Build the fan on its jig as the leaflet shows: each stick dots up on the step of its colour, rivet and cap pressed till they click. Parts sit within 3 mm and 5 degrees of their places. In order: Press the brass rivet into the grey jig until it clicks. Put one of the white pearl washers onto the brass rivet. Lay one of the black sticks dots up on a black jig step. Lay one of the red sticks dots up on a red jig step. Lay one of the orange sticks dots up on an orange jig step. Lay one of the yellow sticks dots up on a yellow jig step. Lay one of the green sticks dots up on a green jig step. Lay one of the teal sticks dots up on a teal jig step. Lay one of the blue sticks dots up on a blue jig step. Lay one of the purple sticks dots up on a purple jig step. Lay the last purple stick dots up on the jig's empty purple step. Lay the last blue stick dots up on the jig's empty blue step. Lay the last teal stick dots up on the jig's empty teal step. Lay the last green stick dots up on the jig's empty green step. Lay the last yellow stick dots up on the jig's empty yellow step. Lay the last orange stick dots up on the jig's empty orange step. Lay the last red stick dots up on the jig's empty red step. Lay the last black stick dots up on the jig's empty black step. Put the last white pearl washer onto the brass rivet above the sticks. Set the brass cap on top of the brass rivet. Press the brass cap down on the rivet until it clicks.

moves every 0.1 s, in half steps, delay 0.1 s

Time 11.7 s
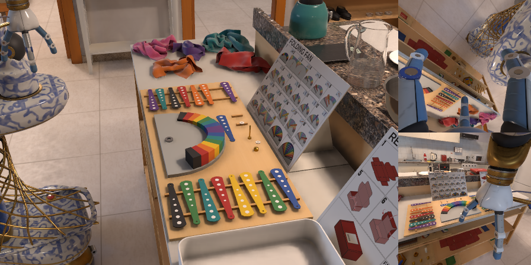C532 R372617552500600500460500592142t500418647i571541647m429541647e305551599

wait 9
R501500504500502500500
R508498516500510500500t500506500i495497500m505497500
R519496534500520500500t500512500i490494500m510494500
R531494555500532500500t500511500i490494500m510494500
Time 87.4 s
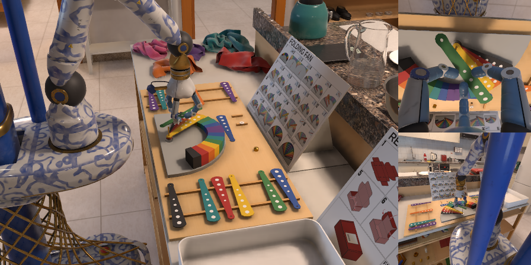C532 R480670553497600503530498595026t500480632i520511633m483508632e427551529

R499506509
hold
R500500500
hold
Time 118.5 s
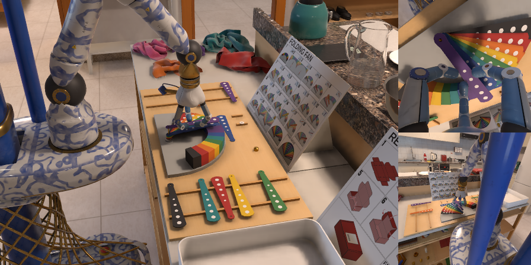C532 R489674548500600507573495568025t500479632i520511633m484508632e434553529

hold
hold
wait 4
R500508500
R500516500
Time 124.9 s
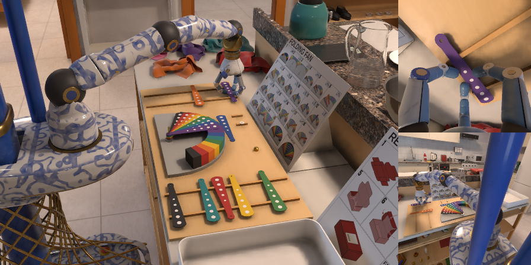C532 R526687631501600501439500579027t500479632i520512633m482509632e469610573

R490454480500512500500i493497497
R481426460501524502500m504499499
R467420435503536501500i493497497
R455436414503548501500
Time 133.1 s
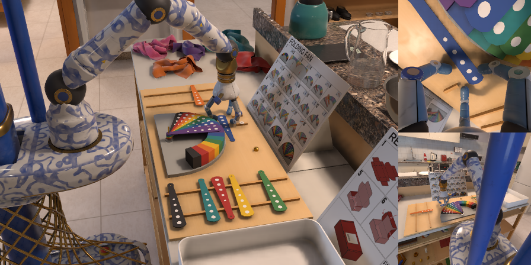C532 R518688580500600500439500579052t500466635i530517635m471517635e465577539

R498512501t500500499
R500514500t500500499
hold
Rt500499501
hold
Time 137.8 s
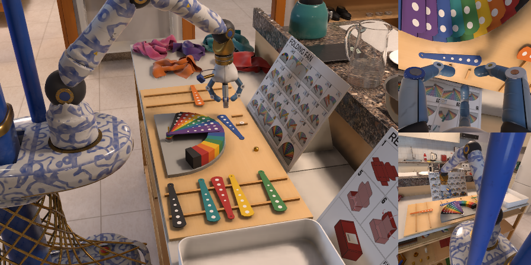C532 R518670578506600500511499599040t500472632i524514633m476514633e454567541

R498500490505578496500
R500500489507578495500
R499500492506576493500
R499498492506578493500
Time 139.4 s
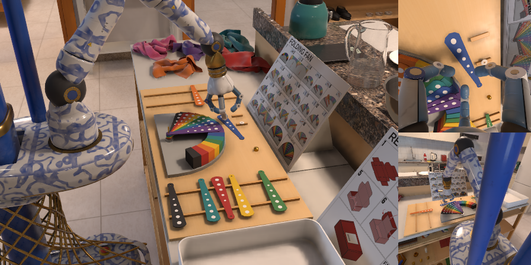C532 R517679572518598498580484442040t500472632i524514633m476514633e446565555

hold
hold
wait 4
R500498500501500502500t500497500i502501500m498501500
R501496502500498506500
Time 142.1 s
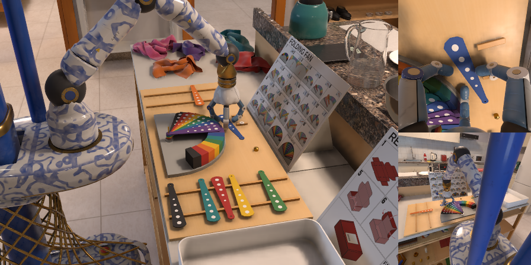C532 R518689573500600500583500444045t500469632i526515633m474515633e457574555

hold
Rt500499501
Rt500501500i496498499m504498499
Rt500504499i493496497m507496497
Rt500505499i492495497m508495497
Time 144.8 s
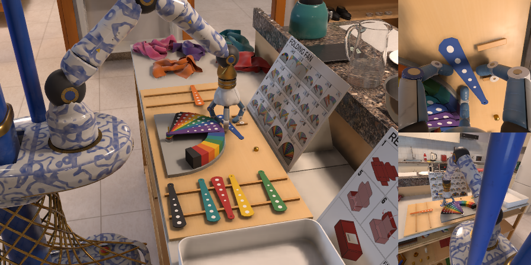C532 R518689573500600500583499444047t500468633i527515633m472516633e457575555

hold
Rt500501500i500502502
Rm502499501
Rm502499500
hold
Rm502498500
Ri500501501
Rm502499500
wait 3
Rm502499499
Ri499501500
hold
Rm499501500
hold
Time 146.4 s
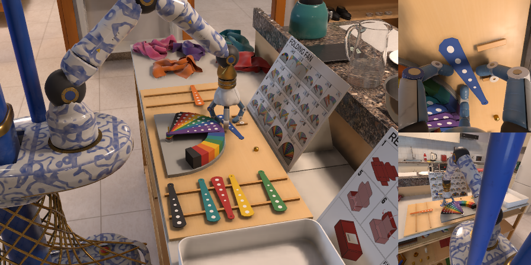C532 R518689573500600500583500444045t500470633i527516632m475515632e457575555

hold
Ri499501501
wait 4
Ri499500501
hold
hold
hold
Rt500500499
hold
hold
Rt500500501
Rt500500501
hold
hold
hold
Ri499500502
Rm499500501
hold
R497504499
Rm500501500
hold
R497502499
R497492499i500500501
R497478499m500499500
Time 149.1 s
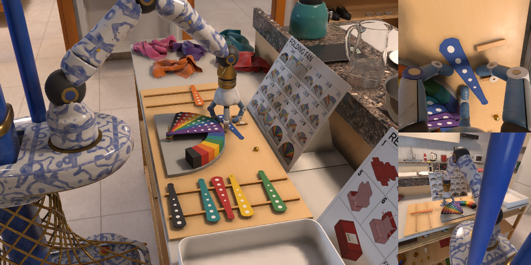C532 R518689573501600500583500444045t500470633i526516633m474516633e457575555

R500458500i500499499
R500442500
R499438503i500500499
R497440510
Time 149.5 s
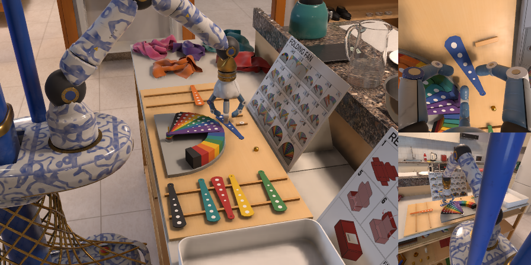C532 R518681573500600500583500444045t500470633i526515633m474515633e454571554

R489450538500504500500
R480462572500508500500
R472480602500510500500
R466494621500510500500
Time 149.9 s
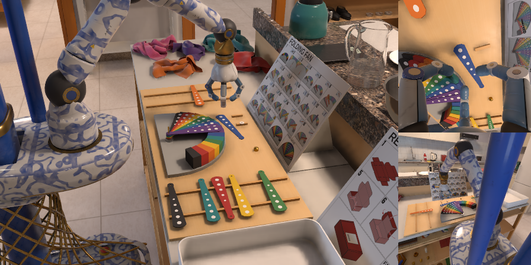C532 R515669581501600500581499442045t500470633i526515633m474515633e448567556

R461502632500512500500
R461506630500512500500
R464524622500512500500
R467544612502510499500
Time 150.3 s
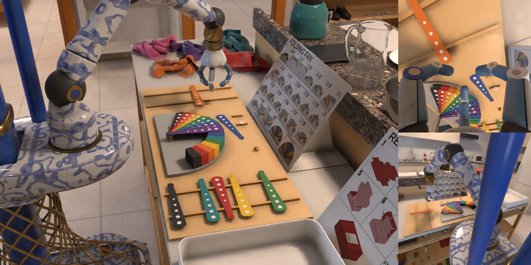C532 R507669609500600499576499435045t500470633i526515633m474515633e445572568

R473560595502508499500
R478564574502506499500
R487550545502504499500
R494528519
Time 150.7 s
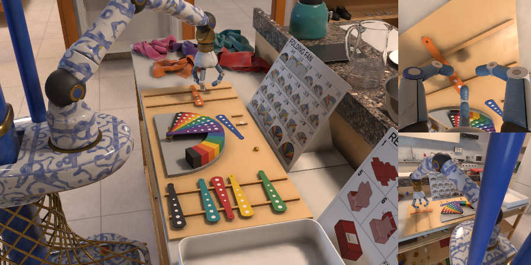C532 R500681630500600499571499430045t500470633i526515633m474515633e445584581

hold
R500502500
hold
hold
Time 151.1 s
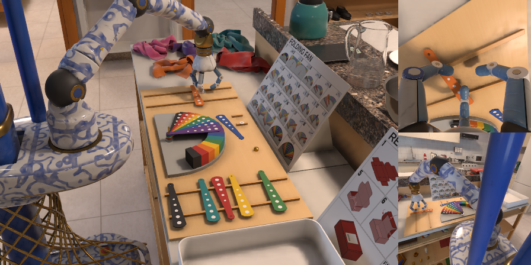C532 R499684633500600500571500429045t500470633i526515633m474515633e446586583

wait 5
R500504500
R500506500
R500508500
R500508500
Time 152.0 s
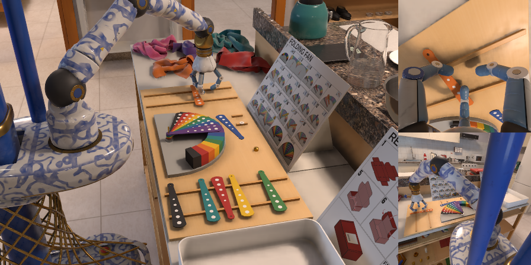C532 R499685633500600500571500429045t500470633i526515633m474515633e446586583

R500508500
R500506500
hold
hold
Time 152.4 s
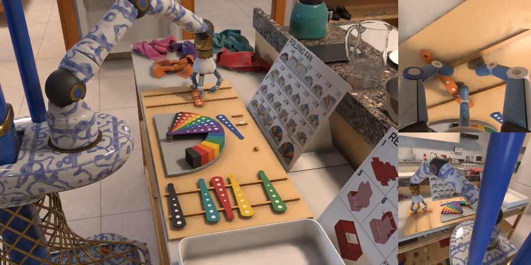C532 R499687633500600500571500429045t500470633i526515633m474515633e446587583

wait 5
R500496500500498500500
R499488498500494500500
R501478497500482500500
R503470497500458500500
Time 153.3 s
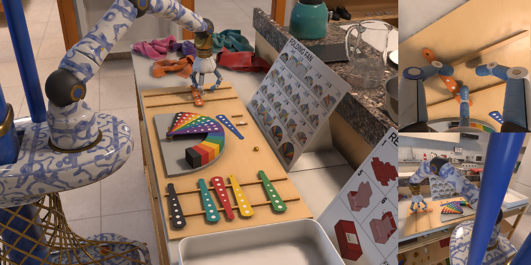C532 R499685633500600500574500432045t500470633i526515633m474515633e446586583

R505466496500438500500
R504466494500426500500
R504468494500422500500
R504468494498420501500
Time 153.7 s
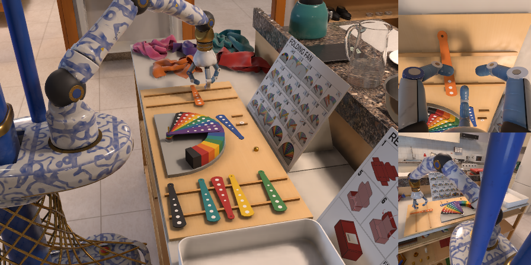C532 R500678632501600500597499474045t500470633i526515633m474515633e447583579

R506468493498422501500
R506472493500422500500
R504476494500420500500
R504486494498420501500
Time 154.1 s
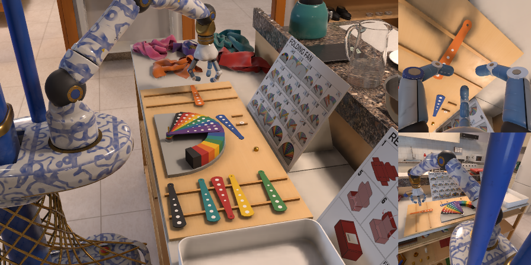C532 R502672630501600500594499534045t500470633i526515633m474515633e449580574

R504494494498422501500
R504500494501422502500
R504504494501420502500
R504510494498420501500
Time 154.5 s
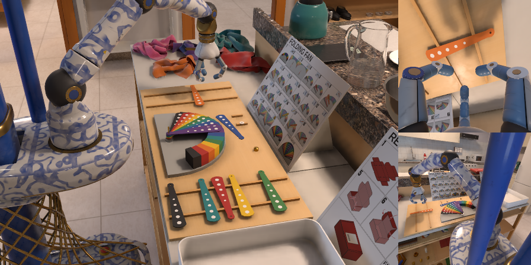C532 R503671629501600500557499582045t500470633i526515633m474515633e452580570

R504514494498420501500
R504518494500420500500
R506518493500420500500
R504518494500422500500
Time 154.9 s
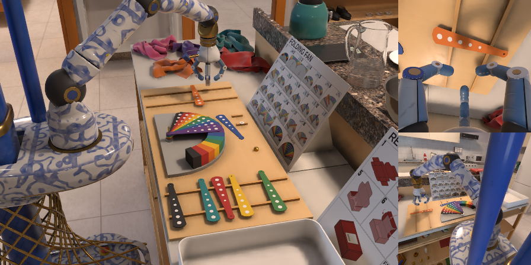C532 R504674628501600500500500600045t500470633i526515633m474515633e456581568

R504518494500424500500
R504520494500430500500
R503520497500444500500
R501516497500468500500
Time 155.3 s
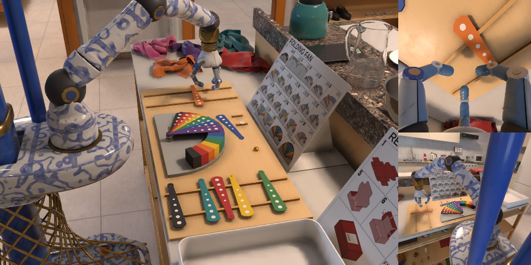C532 R505678627501600500447500585045t500470633i526515633m474515633e460584565

R499510498500488500500
R500504500500496500500
R500502500
hold
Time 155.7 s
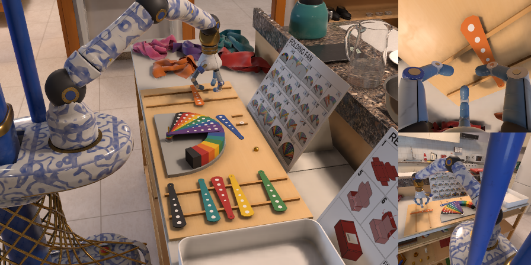C532 R505680626501600500438500579045t500470633i526515633m474515633e461585565

hold
R500498500
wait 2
R500486500500498500500t500498500i502501500m498501500
R500468500500496500500t500496503i505502504m495503504
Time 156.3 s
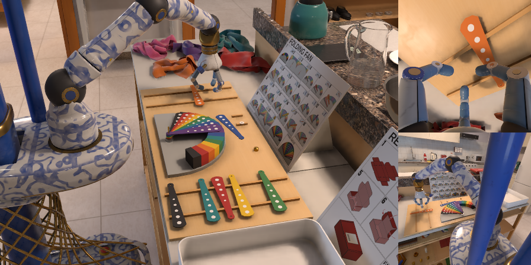C532 R505680626501600500438500579045t500470633i526515633m474515633e461585565

R500444500500484500500t500496503m496503504
R500422500500470500500
R499406498499460503500i501501501
R500396500499452503500
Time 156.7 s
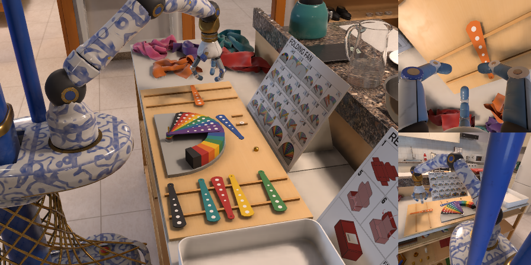C532 R505666626501600500427501568054t500466636i531517637m469518637e459581562

R500398500500450500500
R500408500500454500500
R500432500499466503500t500499501
R503462501498480501500
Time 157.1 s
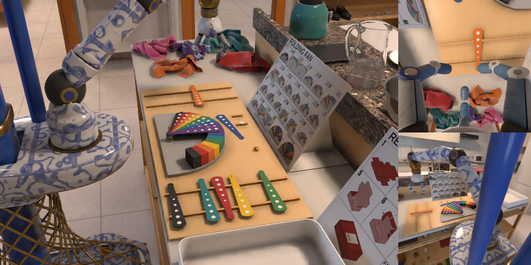C532 R505645626501600501408500538055t500465636i531518637m469518637e457577560

R501484502
R500494500500498500500
hold
hold
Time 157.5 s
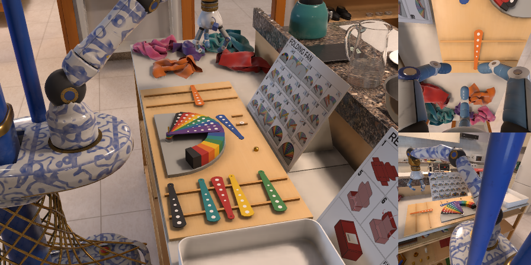C532 R505641626500600500405500533055t500465637i531518637m469518637e457577560

hold
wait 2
R501506491500516500500t500505496i496498496m504497496
R504510482500534500500t500506497i493496497m507496497
R506514470500552500500t500501499i499499498m501499498
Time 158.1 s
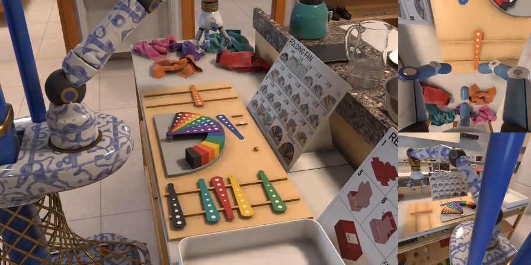C532 R505642626500600500407500537053t500466636i530517636m470517636e457576560

R507520461500568500500t500502499i497498499m502499499
R510522458500576500500t500509495i487493492m513493492
R512524457500576500500t500501499i500500499m500500499
R511524455500578500500t500498500
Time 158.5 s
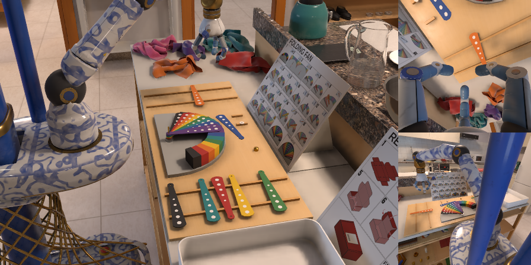C532 R507646618500600500435500576039t500471633i523513632m476514632e455573556

R509522456500578500500i507504503
R509522456500576500500
R509522456500576500500
R509522456500578500500
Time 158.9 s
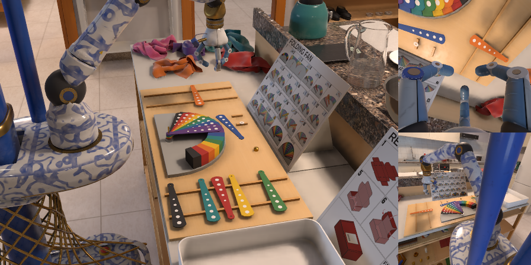C532 R509652608500600500489500599045t500470633i526515633m474515633e453569552

R509524456500578500500
R510524458500578500500
R510522458500576500500
R509522456500576500500
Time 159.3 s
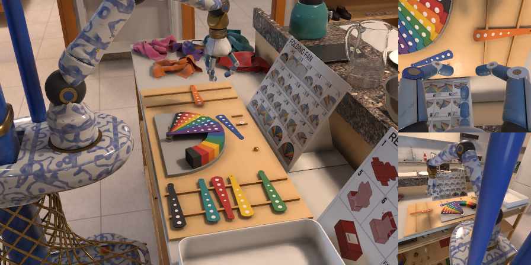C532 R511657599500600501547499588045t500469633i526515633m474515633e451567551

R509522456500578500500
R510522458500578500500
R510522458498576501500
R509524456498576501500
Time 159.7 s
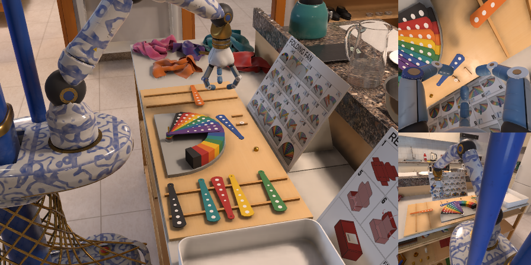C532 R514662590500600501588499547045t500469633i526515633m473515633e450566550

R509524456499578498500
R509524456499578498500
R510524458499576498500
R507528461500570500500
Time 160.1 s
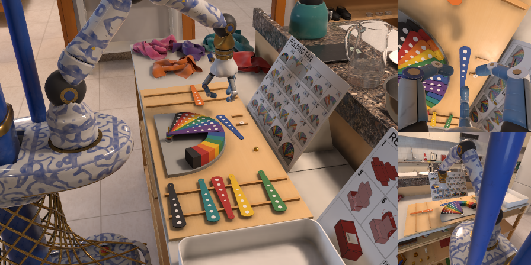C532 R516668580500600500599500489045t500469633i526515633m473515633e450566550

R507536467500560500500
R505546479500538500500
R502554489500518500500
R500542496499508498500
